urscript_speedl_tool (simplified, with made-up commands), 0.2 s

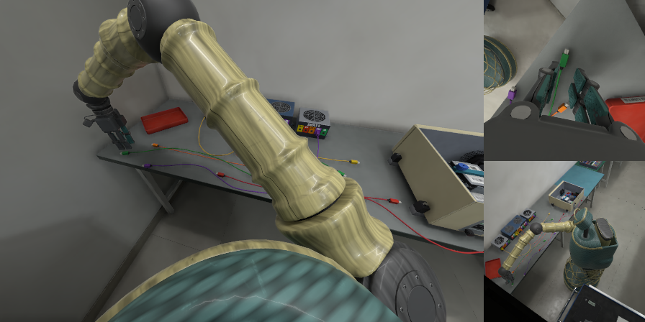R -523 469 558, 0 100 0, -17 0 99, 29. Base. Head -27 46. Camera 528, 0 72 69, 100 0 0

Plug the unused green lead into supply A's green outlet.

speedl(in_tool([0.003, -0.009, 0.022, 0.00, 0.00, 0.00]), a=5)
rq_move(190)
set_base([0.000, 0.000, 0.00])
set_head([0.00, 0.00])
